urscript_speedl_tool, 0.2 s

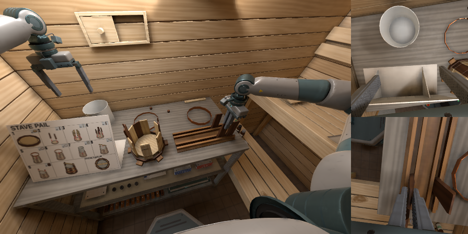R 289 508 441, 0 100 0, -24 0 97, 11. L -484 309 485, 0 100 0, 97 0 24, 128. Base. Camera 1508, 0 71 71, 100 0 0

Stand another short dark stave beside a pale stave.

speedl(in_tool([0.000, 0.000, 0.000, 0.00, 0.00, 0.00]), a=5) # right
rq_move(255) # right
speedl(in_tool([0.000, 0.000, 0.000, 0.00, 0.00, 0.00]), a=5) # left
rq_move(0) # left
set_base([0.000, 0.000, 0.00])
